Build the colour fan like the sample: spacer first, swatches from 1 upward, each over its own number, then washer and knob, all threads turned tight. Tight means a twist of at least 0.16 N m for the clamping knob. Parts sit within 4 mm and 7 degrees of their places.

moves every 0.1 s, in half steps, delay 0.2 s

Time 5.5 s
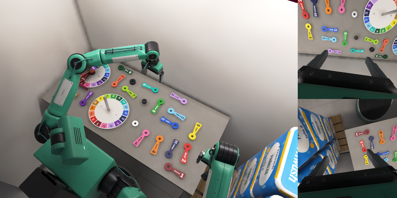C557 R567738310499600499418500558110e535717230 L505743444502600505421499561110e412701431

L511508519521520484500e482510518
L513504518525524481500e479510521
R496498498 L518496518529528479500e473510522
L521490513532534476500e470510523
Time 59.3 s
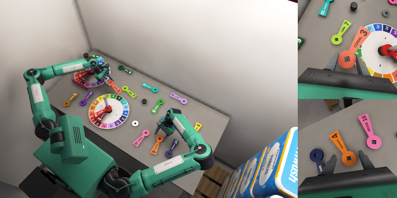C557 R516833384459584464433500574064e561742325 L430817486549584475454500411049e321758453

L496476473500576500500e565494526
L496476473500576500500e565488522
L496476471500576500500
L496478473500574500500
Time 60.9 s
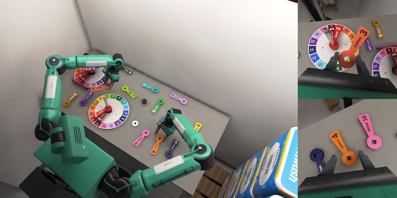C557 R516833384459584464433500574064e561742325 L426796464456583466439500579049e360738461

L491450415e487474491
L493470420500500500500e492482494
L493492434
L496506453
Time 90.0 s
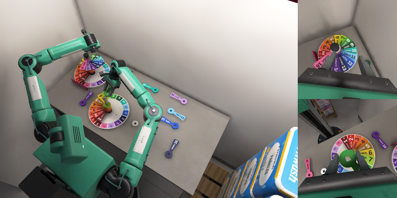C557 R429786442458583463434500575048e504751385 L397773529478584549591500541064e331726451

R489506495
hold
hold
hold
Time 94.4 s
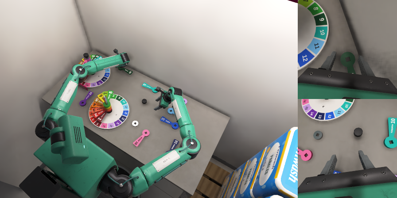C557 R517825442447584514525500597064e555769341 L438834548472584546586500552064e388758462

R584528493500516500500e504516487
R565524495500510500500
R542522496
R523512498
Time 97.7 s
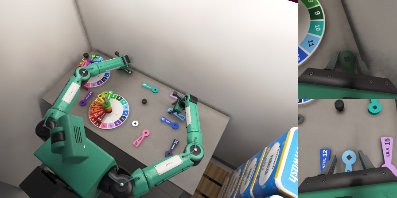C557 R538834441450584521539500592064e557773337 L439838548472584547586500551049e390761461

L488436434500544500500
L490446435500558500500
L493456438500566500500e399456496
L494464445498570499500e403470492
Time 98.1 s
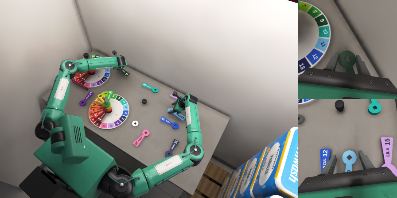C557 R538833441450584521539500592064e557773337 L437827535487584553597500524049e369747463

L494468450498574499500e407484489
L495470453500576500500e413490486
L495470453500576500500
L494472450499576502500
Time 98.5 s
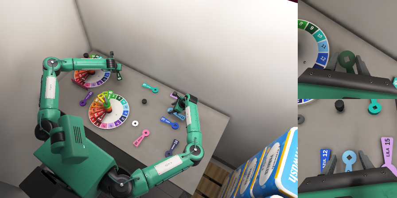C557 R538833441450584521539500592064e557773337 L436820525515584553596500472049e348742461

L494472450497576501500
L494472450498576499500
L496472451498576499500
L494474450500576500500
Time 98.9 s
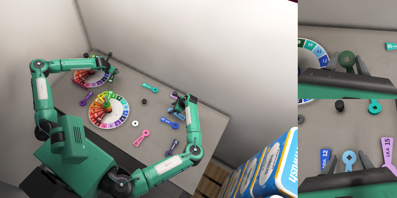C557 R538833441450584521539500592064e557773337 L435815515540584537568500426049e332743456

L494474450500576500500
L495474448500576500500e486520497
L495474448500576500500e499514502
L493474447500578500500e507508504
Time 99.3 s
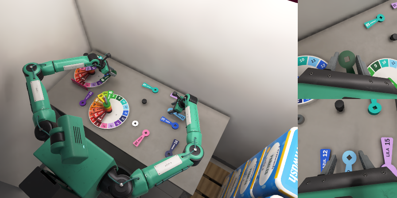C557 R538833441450584521539500592064e557773337 L434810506553584515527500404049e325746454

L493476447497578501500
L496472446499578502500
L494474445500576500500
L493476447500576500500
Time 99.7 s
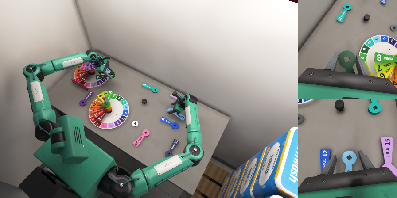C557 R538833441450584521539500592064e557773337 L433804494551584481465500406049e326749455

L493476447500576500500
L493474447500578500500e551494519
L491474446499576502500e554488518
L493474447499576502500e555488516
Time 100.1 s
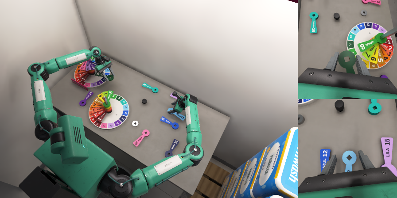C557 R538833441450584521539500592064e557773337 L431800484534584457421501438049e333749458

L492476449500574500500e554488513
L492476449500574500500
L492476449500574500500
L492476449500574500500
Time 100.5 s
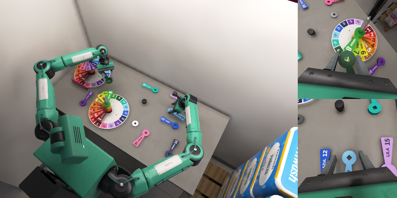C557 R538834441450584521539500592064e557773337 L429795473507584446401500488049e342746460

L490478448499574502500
L491476446499574502500e547470504
L492476445500572500500e547440496
L492474440500568500500e539424488
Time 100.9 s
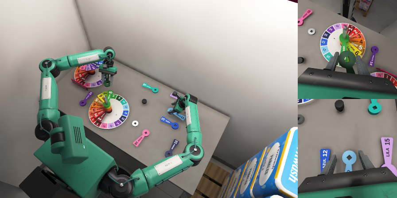C557 R538833441450584521539500592064e557773337 L427791464481584449406500535049e349745461

L489476432500560500500e531434487
L488480429500552500500e521458490
L488492434500536500500e513482496
L491504442500522500500
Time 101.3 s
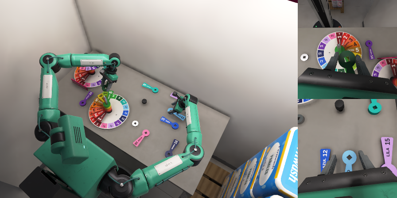C557 R538833441450584521539500592064e557773337 L425786450458584465436500577049e356730459

L495508457498512499500
L496508471
L496504485
hold
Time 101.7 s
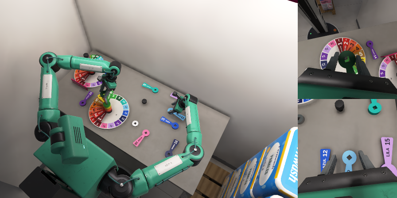C557 R538833441450584521539500592064e557773337 L424788441455584469445501583049e357729459

hold
hold
L500504500
L497510501502498501500
L497514501
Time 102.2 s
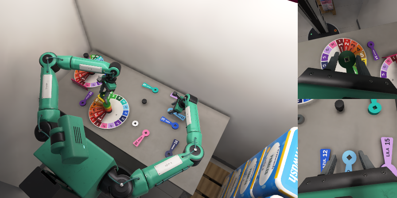C557 R538833441450584521539500592064e557773337 L424788440455584469444501583049e356729459

L498516499
L499518497
L499520497
L499524497
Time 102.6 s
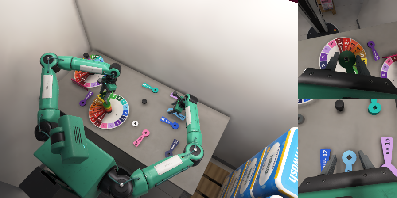C557 R538833441450584521539500592064e557773337 L424792440455584469444500583049e357731459

L498530499e507510504
L499550497e513518506
L499566497e513528509
L499572497e515534510
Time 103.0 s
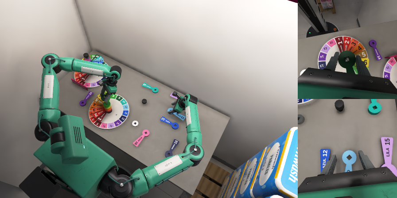C557 R538833441450584521539500592064e557773337 L424797440455584469444500583049e357733460

L499566497e512530508
L499548497
L499530497501500498500
hold
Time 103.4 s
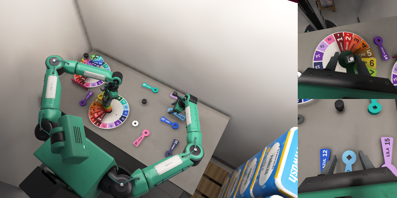C557 R538833441450584521539500592064e557773337 L424812440455583469444500583049e359739462

L499502497500500500515
hold
L498500499
L498498499
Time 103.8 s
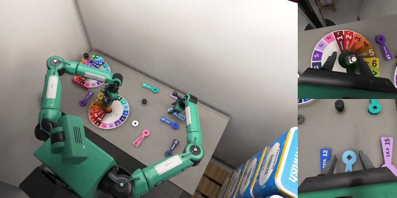C557 R538833441450584521539500592064e557773337 L424815440455584469444500583064e360741462

L500496500
L511488505
L524480514
L550468530500494500500
L571464542500484500500
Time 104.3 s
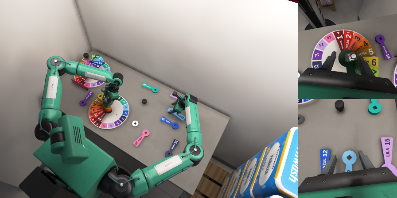C557 R538833441450584521539500592064e557773337 L426813442455584469444500583064e362740462

L583472548500466500500e564496498
L585486545500452500500e559504498
L582498541501442498500e550510498
L575506538501436498500
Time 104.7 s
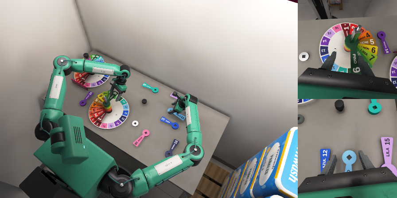C557 R538833441450584521539500592064e557773337 L443807452462583460427500568064e373740462

L571512536503432499500
L571516536502430501500
L572518534500430500500
L572520534501430498500e522522500
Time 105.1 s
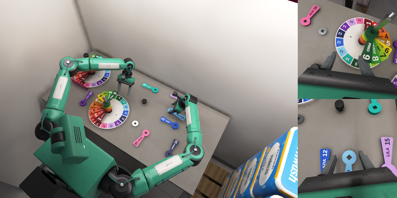C557 R538833441450584521539500592064e557773337 L456809459481584449406500534064e378742462

L572522531501432498500e525516499
L572524531501432498500
L573524532501430498500
L571526533502430501500
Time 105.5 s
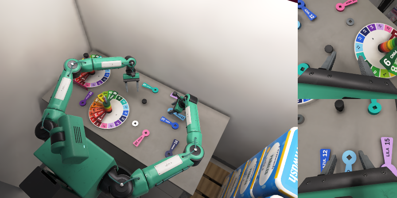C557 R538833441450584521539500592064e557773337 L474814467512584446402500479064e384747462

L571526533502430501500
L571528533501430498500
L571530533501432498500e532506494
L571532533503434499500
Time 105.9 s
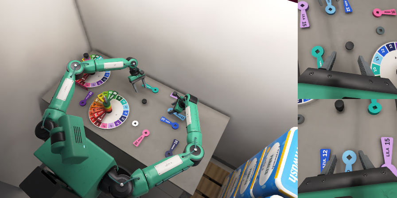C557 R538833441450584521539500592064e557773337 L489819475535584458424499435064e387750461

L573532532503440499500
L569538532501448498500
L561540531500464500500
L550538525502478501500
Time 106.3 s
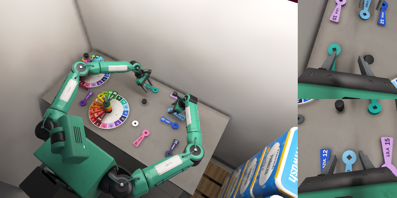C557 R538833441450584521539500592064e557773337 L503825481548584475455499411064e393750460

L535528515
L519518507503496499500
L505508503501498498500
hold
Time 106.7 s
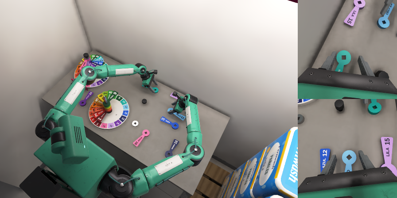C557 R538833441450584521539500592064e557773337 L513833486551584482468500405064e405757456

hold
hold
hold
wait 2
L496498498
